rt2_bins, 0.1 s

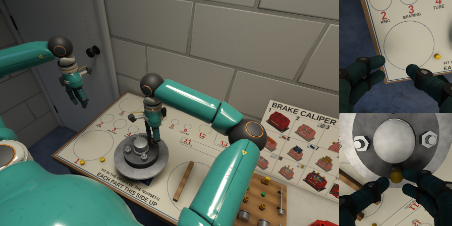R 426 1 161, -1 -1 -100, 71 70 -1, 16, tips 0 -17 145, 12 17 147, -12 16 146. L 415 332 211, 0 0 -100, -26 -96 0, 28, tips 0 23 146, 12 -22 147, -12 -22 147. Base. Camera 21 -227 710, 68 28 -67, 42 -91 5

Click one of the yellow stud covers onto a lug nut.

0 128 128 129 128 128 128 237 128 131 128 128 126 128 128 127 128 128 128 128 128 128 128 199 128 128 128 128 128 128 128 128 128 128 128 128
